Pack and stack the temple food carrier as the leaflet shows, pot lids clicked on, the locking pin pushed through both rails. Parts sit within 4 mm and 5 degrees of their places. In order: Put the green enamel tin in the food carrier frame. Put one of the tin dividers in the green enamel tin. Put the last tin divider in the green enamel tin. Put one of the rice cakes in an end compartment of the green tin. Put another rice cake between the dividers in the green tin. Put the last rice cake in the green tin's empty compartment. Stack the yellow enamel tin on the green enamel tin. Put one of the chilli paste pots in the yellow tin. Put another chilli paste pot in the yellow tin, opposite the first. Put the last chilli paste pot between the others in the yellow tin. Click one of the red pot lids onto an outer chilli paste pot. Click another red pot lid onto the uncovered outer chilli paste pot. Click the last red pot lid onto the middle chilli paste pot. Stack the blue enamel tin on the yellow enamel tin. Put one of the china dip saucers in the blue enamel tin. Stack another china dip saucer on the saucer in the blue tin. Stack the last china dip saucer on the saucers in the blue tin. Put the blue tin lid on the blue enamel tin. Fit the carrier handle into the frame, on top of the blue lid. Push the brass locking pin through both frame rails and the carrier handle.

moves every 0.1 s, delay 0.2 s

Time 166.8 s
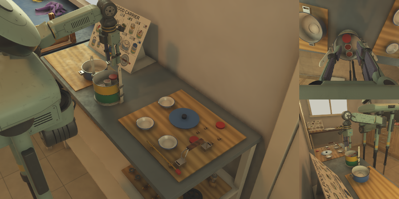C539 R459685558500600500575500434042e384646511

R535487467500492500500
R539498464499491500503e520492505
R539508465499491500500
R538513466500491500500
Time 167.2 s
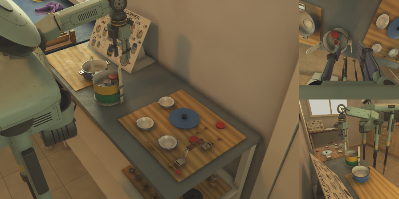C539 R473678545500600500583500444046e392640512

R536517466500491500500
R536520466499491499500e523505509
R536522467499491499503e525509511
R536523468500492499500e528512512
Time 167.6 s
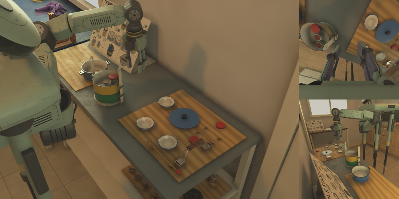C539 R489685531500600500589500455046e401639515

R535522467500492500500e530509510
R536523467500492500500e532508508
R535523468500491499500e535516510
R535522467499491499500e536516508
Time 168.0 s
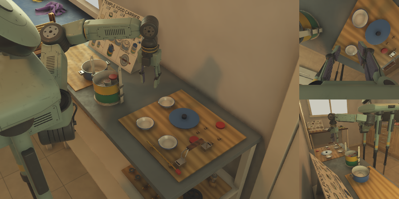C539 R504695517499600501594501466049e414643519

R535523467499492499500e538510504
R536523467500492500503e539505500
R536522467500492499500e540505498
R536522467500491499500
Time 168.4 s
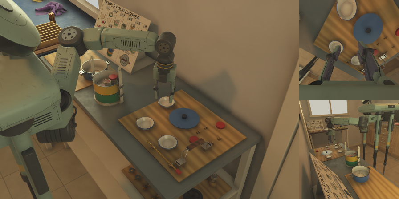C539 R519705504500600500598500478049e431648521

R535522468500491499500
R535522468500492499500
R535522467500492500500
R533520470500492500500
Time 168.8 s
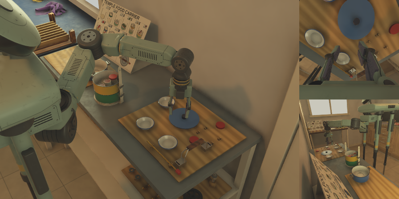C539 R534714490500600500600500491052e449650519

R526516476500494499500
R519512483500496499500
R510506491
R503502497500499499500
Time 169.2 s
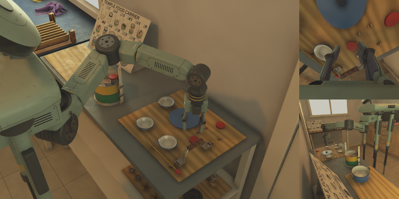C539 R546721479499600500600501500052e463653514

hold
hold
R500508501
R500517501
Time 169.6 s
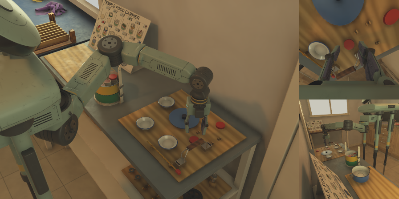C539 R547722479500600500600500501052e463653514

R500523501499500500500
R500523500
R500519500
R499514499
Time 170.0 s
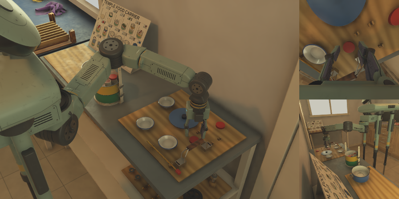C539 R547730479500600500600500501052e464657515

R500508500
hold
hold
R500499500500501500473
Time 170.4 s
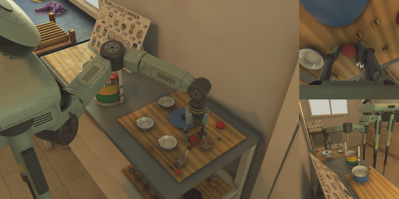C539 R547734479500600500600500501052e464659515

hold
R500500500500500500500
hold
hold
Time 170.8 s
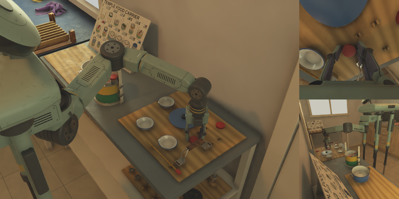C539 R547734479500600500600500501040e464659515

hold
hold
hold
R500491500
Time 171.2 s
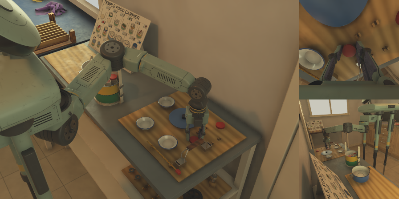C539 R547734479500600500600500501039e464659515

R499481500
R497472502e494490500
R493467505500501500500
R485463511500502500500
